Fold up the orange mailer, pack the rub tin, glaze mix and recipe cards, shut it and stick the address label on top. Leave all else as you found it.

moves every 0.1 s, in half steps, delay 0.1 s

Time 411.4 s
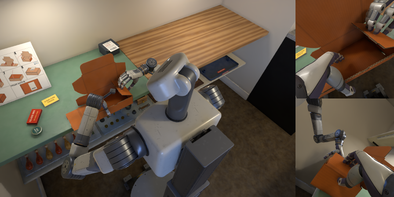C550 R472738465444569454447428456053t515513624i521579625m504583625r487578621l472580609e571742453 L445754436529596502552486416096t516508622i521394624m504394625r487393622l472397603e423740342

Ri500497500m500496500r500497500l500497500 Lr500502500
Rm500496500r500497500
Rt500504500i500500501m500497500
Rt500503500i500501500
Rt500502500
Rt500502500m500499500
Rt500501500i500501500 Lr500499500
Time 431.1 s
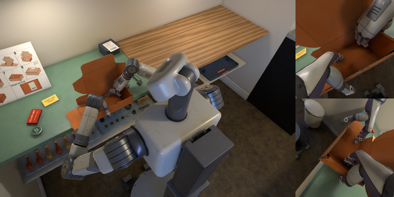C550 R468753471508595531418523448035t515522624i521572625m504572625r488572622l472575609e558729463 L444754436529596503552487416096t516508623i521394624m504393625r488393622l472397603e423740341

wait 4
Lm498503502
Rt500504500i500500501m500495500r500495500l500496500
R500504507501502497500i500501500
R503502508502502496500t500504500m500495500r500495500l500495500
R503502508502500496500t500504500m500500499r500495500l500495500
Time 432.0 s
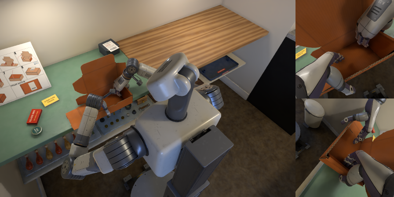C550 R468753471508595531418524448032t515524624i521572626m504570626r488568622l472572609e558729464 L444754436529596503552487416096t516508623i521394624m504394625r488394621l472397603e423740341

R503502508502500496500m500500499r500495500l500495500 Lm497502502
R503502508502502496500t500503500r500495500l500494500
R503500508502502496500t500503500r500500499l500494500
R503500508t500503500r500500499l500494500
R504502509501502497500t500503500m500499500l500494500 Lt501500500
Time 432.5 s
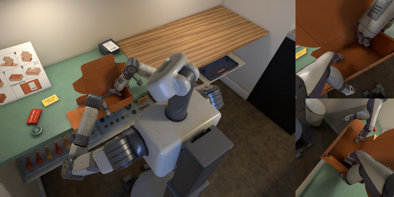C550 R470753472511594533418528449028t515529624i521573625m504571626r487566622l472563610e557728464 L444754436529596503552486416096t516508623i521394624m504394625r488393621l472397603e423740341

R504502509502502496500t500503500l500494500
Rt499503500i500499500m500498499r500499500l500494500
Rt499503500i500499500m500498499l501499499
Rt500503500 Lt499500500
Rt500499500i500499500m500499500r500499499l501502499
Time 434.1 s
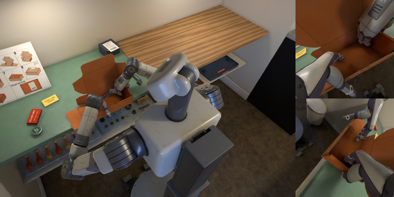C550 R470752472513593534419530450022t515537623i521573625m504573625r488569622l472569609e557727465 L444754436529596503552486416096t515515622i521394624m504393625r487393621l472397603e423740341

Rt501512496i499491499 Lt500496501m497504502
Rt501513495i499491498m500494498 Lt500496501
Rt501514495i500490498m501493498l500499500 Lt500497501
Rt502515494i500489497r500497499 Lr501500501
Lt500498500
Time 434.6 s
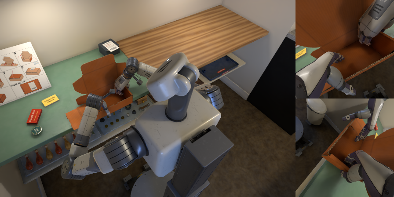C550 R471752472513593534419530450018t515538623i521572625m504571625r488568621l472568609e557727465 L444754436529596503552486416096t515513623i521394624m504393625r487393621l472397603e423740341

Rt502516494i500489498m500493499
Rt502516493m500494498r500497500 Lt500497500
Rt502517493i499490498m500494498
Rt502518492i499489497m500493498r500497500l500499500 Lt500498501
Rt502519492i499489497r500496499 Lt500498501
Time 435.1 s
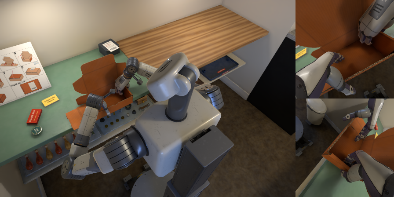C550 R471752473513593534418530450014t516540622i521569625m504569625r487566621l472568609e558727465 L444754436529596503552487416096t515510623i521394624m504393625r487393622l472397603e423740341

Rt502520491i500489497
Rt502521491i500489497r500496499l500499500 Lr501500500
Rt502521490m500495498l500498500 Lt500498500
Rt503521490i499490497m500495498r501496499 Lm497504502
Rt503522489i499491497m500495498r501496499
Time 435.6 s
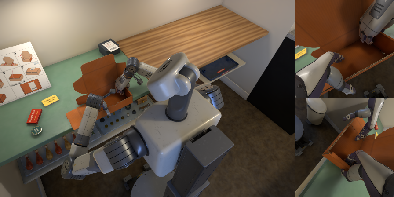C550 R471752473514593534418530451006t516543622i521564624m504565624r487563621l472566609e558727465 L444754436529596503552487416096t515509623i521394624m504393625r488393622l472397603e423740341

R493502500t503523489i500490497m500495499
Rt503525488i500489497 Lr500500499
Rt503526487m500495499r500496499l500499500
Rt503527486i499487496m500493498l500498499
Rt504528484i499486495l500497499 Lr499500500
Rt504529484m500492497r500495499
Rt504530483i500485495 Lt501499500
Rt504531482r501494498
Rt504533481i500484494m501492497r501494498
Rt505534480m501491497l500499500
Ri499483494
Rt505534479
Lm498504502
Rl500501500
Lt500499500
hold
Lm498503503r500500501
hold
Lt499500501
Lr501500500
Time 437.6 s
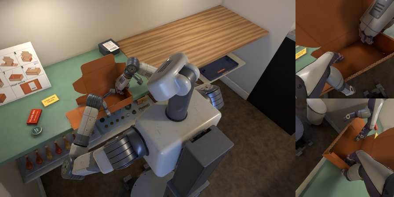C550 R471752473513593534419530450005t516543622i521563624m505563625r488562621l472562608e558727465 L444754436529596503552487416096t516508623i521394624m504394625r487393622l472397603e423740341

hold
Lt500498500
hold
Lr499500500
Lt500499501
Lt500499501
Lm499504502
Lt500498500
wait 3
Lt501499500
Lt501500500
hold
hold
Lt500499500
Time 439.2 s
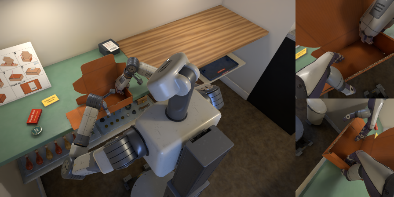C550 R471752473513593534419530450005t516543622i521563624m505563625r488562621l472562608e558727465 L444754436529596503552487416096t516508623i521394624m504394625r488393621l472397603e423740341

Lr500499499
Lt499499500
hold
Lm498503502
Lr500500501
hold
hold
Lr500501500
hold
hold
Lr500501500
hold
Lr500501500
hold
hold
Rt504534480r500493497l500499500
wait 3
Lm497503502
hold
hold
Lr500499500
hold
hold
R494502502502496511500t503531482i499485494m500492497r501494498l500501500 Lm498503502
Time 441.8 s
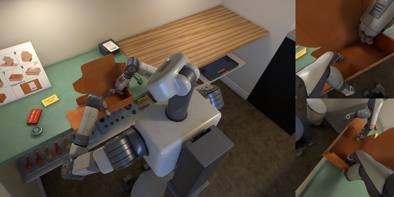C550 R471752473513593534419530450005t516543623i521563624m505563625r487562621l473561608e558727465 L444754436529596503552486416096t515508623i521394624m504394625r488393621l472397603e423740341

R496502501504492524500t502524488i499489496m500495498r501495498
R497502502507490532500t500518492i500493498m500497499r501496499
R497502502507488532500t500514494i500495499m500498499r500497499 Lr500500501
R495502503506488534500t500511496i500496499
R494502502506488534500t499509497i500497499m500499500 Lm498503503
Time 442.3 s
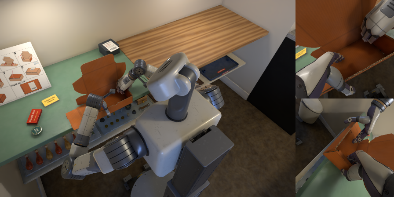C550 R471752473490592538418514444006t516543623i521563625m504563625r487561621l473562608e567731463 L444754436529596503552486416096t515508623i521394624m504393625r488392622l472397603e423740341

R495502503506488534500t499508497i500498499l500501501 Lr499501500
R495502503506488534500i500500499m500501500r500498499
R495504503506488534500i500501500m500500499r500499500 Lm498504502
R495504503507488532500t498508497 Lr500501500
R495510503505490525500 Lm499504502
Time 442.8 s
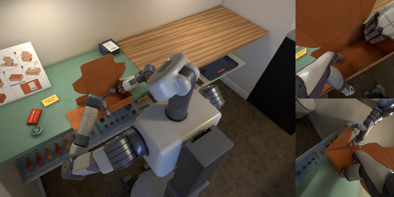C550 R471752474459581541423493436007t516541623i521564624m504563624r487562621l473564609e581737458 L444754436529596503552487416096t515508623i521394624m503393625r487393622l472397603e423740341

R494516502502494518500t498507498i499498500
R494524502501498509500
R492532503t501509497r501499500
R492538503
R494542502 Lt500502501m499505503
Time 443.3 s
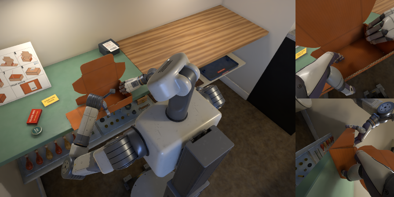C550 R470754474448575541427486433007t513541623i520562624m504563624r487562621l472564610e587739454 L444754436529596503552486416096t515508623i521394624m504392625r487393621l472397603e423740341

R492544503t503509497 Lt500504500
Lm499507502
Lt500502500
Lm499508502
R492540503 Lm499509503
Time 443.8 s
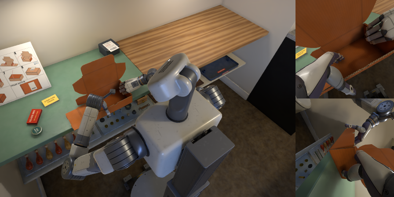C550 R471754474449576540426485434007t512541623i520562624m504563624r488562622l472564610e587739454 L444754436529596503552486416096t515512623i521394624m504391625r487394622l472397603e423740341

hold
Lm499510503r500499500
Lt500499501
hold
Lm499511503
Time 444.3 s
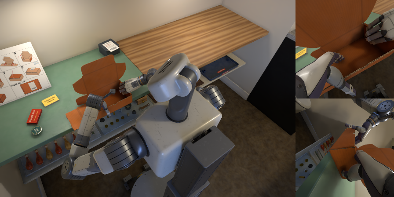C550 R471755473449576540426485434007t511540623i520562624m504563624r488562622l472564610e587739454 L444754436529596503552486416096t515514623i521394624m504391625r488394622l472397603e423740341

Lt500498501
Lt500497501m499512503
Rt505511496i500499499r500498499 L502528499m499513503
R492532503t506523490i500492497m500496499r500497499l500499499 L505504497
R492524503t509536480i500485494m500492497r500495498l500498499 L507474493
R493516505t509538477i500484494m500492497l501497499 L503436491498500489500m499511501
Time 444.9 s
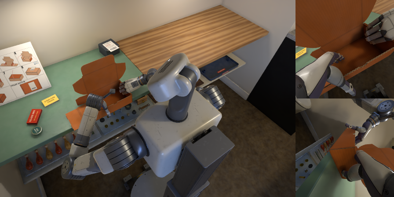C550 R470755473449576540426485434006t511541623i520561624m504562624r488562621l472564609e587739454 L445753435530595501552485416096t515512623i521394624m504394626r488393622l472397603e423740342

R495508503m500492497l501497500e499506491 L494404487508496490500t500501500m500496499
R497506502m500491497 L478406479515498490500m501491498
Ri498483493 L460418474519500489500m501491498
Rl500497499 L436452466519504492500
L414488459515508494500
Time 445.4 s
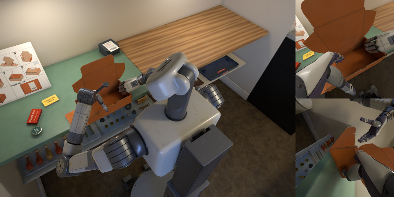C550 R470754474449576540427487433004t512543622i521561624m504562624r487563622l473564609e586740454 L441732431537592509552488415096t515512623i521394624m504396626r488393622l472397603e418735341

L403508457514512495500m500499500
L399512458515512497500
R499508498 L399516465509514496500
R503508493 L398522475502520496500
R506508491 L402530494494524495500e482482520
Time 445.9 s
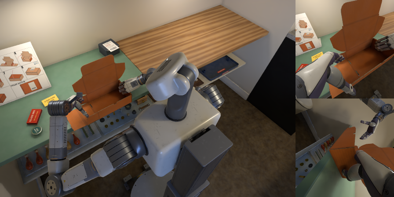C550 R470754474449576540427487433004t511543622i519561624m504562624r487562621l472564609e586740454 L417732420543589517542497409096t515512623i521394624m504394625r488393622l472397603e415731319

R508508490 L407536510487528495500e475480556
R508508487501502502500 L418542525482530495500
R510508486 L423544533482532498500
R509508489 L448542548484526498500
R508508490i501482493m501491496l500498500 L478536556488520501500
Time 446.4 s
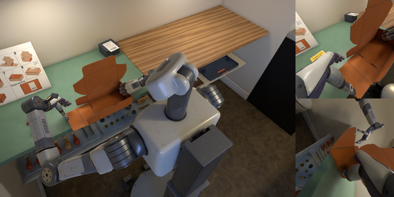C550 R472754471449576541426487434004t511543622i519562624m504562624r487562621l472564609e589741452 L394741422549587494517484403096t515512623i521394624m504394625r488393622l472397603e409724334

L496524544
L501510519498504501500
R502508496
hold
hold
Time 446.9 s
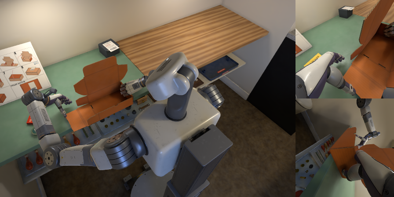C550 R472754470449576541426487434004t512543622i521562624m504562624r487562621l472564609e590741452 L391746430548586485507479402096t515512623i521394624m504394625r488393622l472397603e409721347

hold
L498500501
L497502502
hold
hold
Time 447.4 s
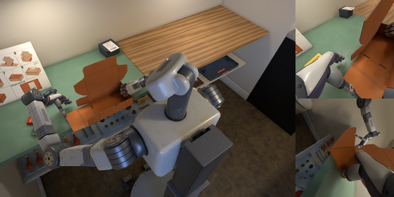C550 R473754470449576541426487434004t512543622i521562624m504562624r487562621l472564609e590741452 L390746430548586485507479402096t515512623i521394624m504394625r488393622l472397603e409721347

Rt508535479
hold
Rt504523489i499489496m500494497r500497499 Lt500498501i500505502m500501500r500505500l500502501
Rt501504499i500498500m500499500r500499500l500499500 Lt500485504i500512504m500504501
Rt500498500i500502500m500502500r500502500l500502500 Lt500498501i500504502m500501500r500504500
Rt500497500i500504500m500504500r500504500l500504500 Lt500483503i500509502m500506500
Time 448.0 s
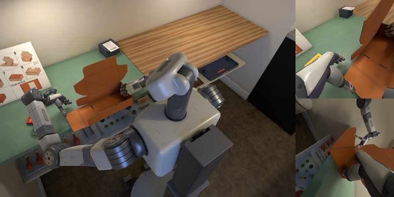C550 R473754470449576541426486434006t512542623i521562624m504562624r487563622l472564609e590741452 L390746430548586485507479402091t515504625i521402627m504396626r488398622l473400605e409721347

Rt501489500i500508500m500508500r500506500l500506500 Lt500504499i500496499m500501500
Rt502471501i500524501m500518501r500514500l499516500 Lt500494501i500498499m500501500l499498499
Rt502463501i500539499m500525502r500529500l499523500 Lt500508498i500492498m500500499
Rt502463501i500533499m500531501r500530501l500527495 Lt500496501i500499500m500503500
Ri500515499m500520500r501519500l501518494 Lt500507498i500497499m500501500
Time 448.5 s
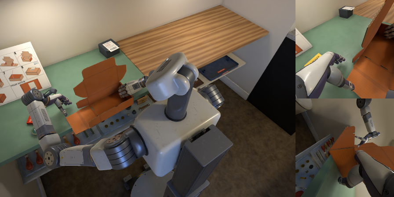C550 R473754469449576541426486434067t513509625i521596625m504586626r487587622l471587610e590741452 L390746430548586485507479402088t515503626i521400626m504399625r488398622l472400605e409721347

Rt501489499m500510499r500510499
Ri500496501l500507497 Lm500499500
hold
Rr500501500 Lt500501500
hold
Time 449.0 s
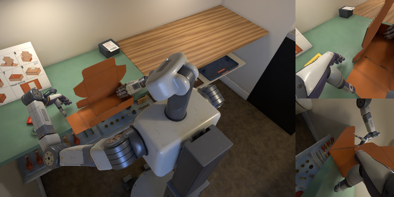C550 R473754469449576541426486434094t515492624i521601625m504601626r487602622l473600605e590741452 L390746430548586485507479402094t515507624i521398625m504399625r488398622l472400605e409721347

R500496500498502497500
R498470497490502490500
R493444493483504482500
R495436489476510480500 L500500500
R497442488476516480500
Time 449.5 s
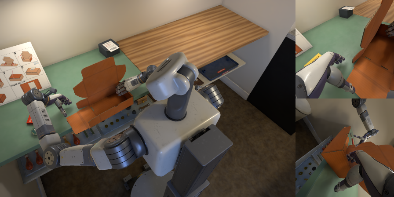C550 R472747468458583535423487437094t515492624i521601625m504601626r487602622l473601604e585738456 L390746430548586485507479402094t515508624i521398625m504399625r488398622l472400605e409721347

R499450488478520481500
R500460490476524482500
R500468490475526485500
R499472491477526487500
R496476491479526490500
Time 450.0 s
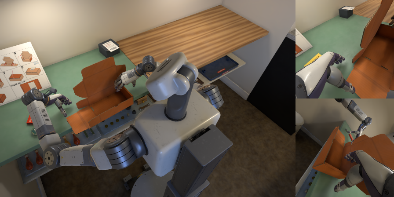C550 R473736465478595522410489457094t515492624i521601625m504602626r487602622l473601604e575733462 L391746430548586485507479402094t515508624i521398625m504399625r488398622l472400605e409721347

R496480491480528492500
R493486490479530495500
R490490490479530497500
R489494491480530499500
R489494491483530500500
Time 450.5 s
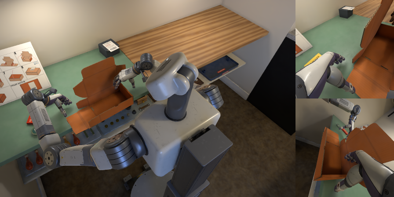C550 R472732462487599507402488485094t515492624i521601625m504602626r487602622l473601604e568733462 L391746430548586485507479402094t515508624i521398625m504399625r488398622l472400605e409721347

R489496491483532500500
R489498491481532501500e479516483
R489498491481530501500e479518480
R489498491481530501500
R487496492483532500500
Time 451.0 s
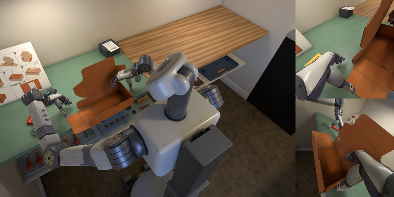C550 R469731459487599494402488516094t515492624i521601625m504602626r487602622l473601604e563737458 L391746430548586485507479402094t515508624i521398625m504399625r488398622l472400605e409721347

R486498490483532500500
R486500490483532500500
R486504490484532501500
R483504490487532502500
R479508490487534502500
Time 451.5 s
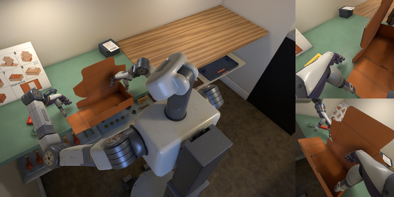C550 R465731456482597483411492546094t515492624i521601625m504602626r487602622l473601604e558740454 L390746430548586485507479402094t515508624i521398625m504399625r488398622l472400605e409721347

R476512490489536502500e483504490
R473516489492536503500e491496501
R469516490493534505500e489492505
R467520491493534505500e484494501
R469520490495534503500e479492502
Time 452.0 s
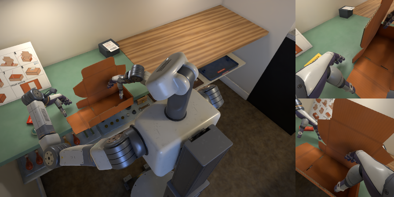C550 R457734453474595481431495572095t515492624i521601625m504602626r487602622l473601604e554741451 L391746430548586485507479402094t515508624i521398625m504399625r488398622l472400605e409721347

R474516491497528502500e482492502
R485510496498516501500e489494502
hold
hold
hold
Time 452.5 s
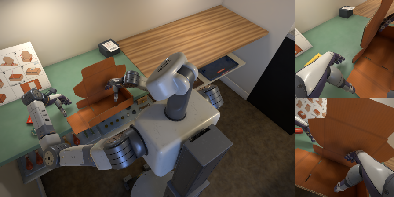C550 R453737452470594484444496583095t515492624i521601625m504602626r487602622l473601604e550739452 L391746430548586485507479402094t515508624i521398625m504399625r488398622l472400605e409721347

hold
R502498499
R502498496 L501500497
hold
hold
hold
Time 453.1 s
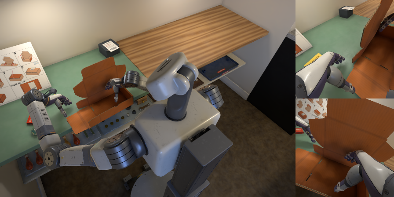C550 R453737451470594484444496582095t515492624i521601625m504602626r487602622l473601604e550739452 L391746430548586485507479402094t515508624i521398625m504399625r488398622l472400605e409721347

R501530497500496500500e519502504
R500562493500492500500e536512500
R501580494
R501580497
R500564500
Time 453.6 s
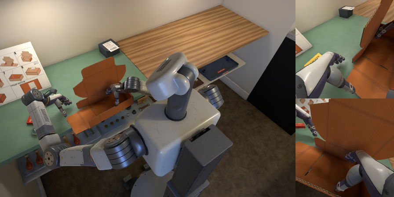C550 R453749450470594483441496580095t515492624i521601625m504602626r487602622l473601604e556741451 L391746430548586485507479402094t515508624i521398625m504399625r488398622l472400605e409721347

R500544500
R500532500
R502532499
R500532500
hold
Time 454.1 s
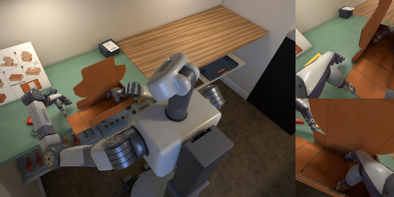C550 R453756451469594484441494580095t516492624i521601625m504601626r489603621l473601604e560745448 L391746430548586485507480402094t515508624i521398625m504399625r488398622l472400605e409721347

R499532498
Rm499501500r497500501
L501504504500498500500
L528510505500494500500
Rr496500501 L553516503499492498500
Rt498501500 L556514491499492498500
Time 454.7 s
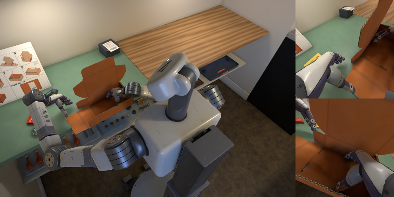C550 R453756451469594484441494580095t516491624i521601625m504602625r489602621l473601604e559745448 L393746430548587487509480402094t515508624i521398625m504399625r488398622l472400605e409723345

L543508478
L535506469502498499500
Rr496499501 L535504469502498499500
Rt498501500r495499501 L540504477503496498500i501501500
L544504487
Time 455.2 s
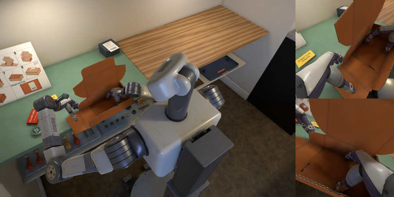C550 R453756451469594484441494580095t515492624i521601625m504602626r489602622l473601604e559745448 L406748424549587489514481403095t515508624i520398625m504399625r488398622l472400605e413729334

L547504495502498496500
L548504503503496498500
L546506515503496498500
L543508524503496498500
L537510530503496498500i501499500
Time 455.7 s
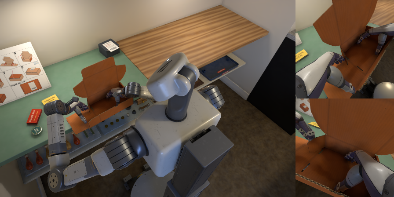C550 R453756450469594484441494580095t515492624i521601625m504602626r488603622l473601604e559745448 L419748422550586494517484403094t515508624i521400625m504399625r488398622l472400605e416733328

L527508530503496498500
Rt498502500 L493502505
L459494475502498499500i501499500
L442494455504488495500
Rr495499500 L446496452507476493500
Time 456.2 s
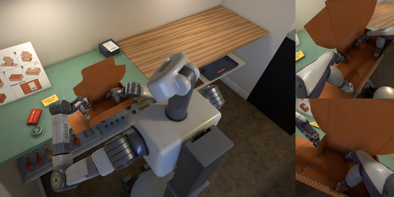C550 R453756450469594484440494580096t515491624i521601625m504602626r488603622l473601604e559745448 L422748424551586498520486403094t515508624i521399625m504399625r488398622l472400605e417734327

Rt498504501 L455502458507468493500i499500500
Rt499505501 L465506466505466494500
L479512476505466494500
Rr496498502 L492514481505464497500e536518454
Rm500499500 L515514475507466500500
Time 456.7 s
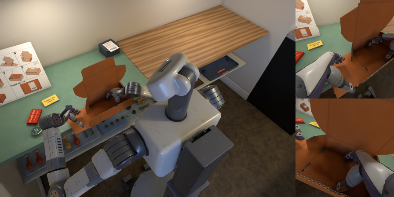C550 R453756450469594484440494580095t515492624i521601625m504602625r487603621l473601604e559745448 L412748414554582518545490411094t515508624i521398625m504399625r488398622l472400605e421734310

L533510470510468500500
L541508496513470501500
L537506530513474501500
Rr496497501 L517504549508484502500
L495504549503494501500
